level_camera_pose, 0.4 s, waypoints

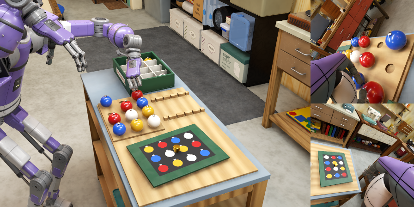R -278 417 905, 0 100 0, 96 0 -29, 96, tips 15 -12 123, 21 106 124, 4 106 125, -13 107 122. L -103 753 1327, 24 97 -8, 16 4 99, 5, tips 18 -33 107, 18 -61 108, 7 -43 74, -10 -40 66. Base. Camera 825, -1 53 85, 100 2 0
R431604476500600500596500471096t500500500i500500500m500500500r500500500 L474688582524597492516504599005t500500500i500500500m500500500r500500500 B500500500

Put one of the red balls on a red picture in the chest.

L475691581524597492516504599005r500500499
